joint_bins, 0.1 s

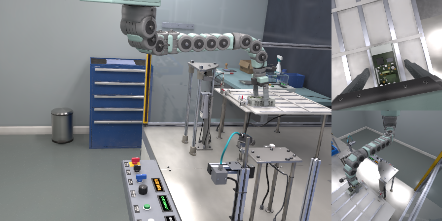R joints -1 31 19 1 -2 -28 1, 758 -344 1141, 17 -13 -98, -61 -79 0, 110. Torso joints 456. Base. Camera -1050 -1144 1607, 74 61 -28, 65 -76 7

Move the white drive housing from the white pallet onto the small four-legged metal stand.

128 128 128 128 128 128 128 162 128 128 128 128
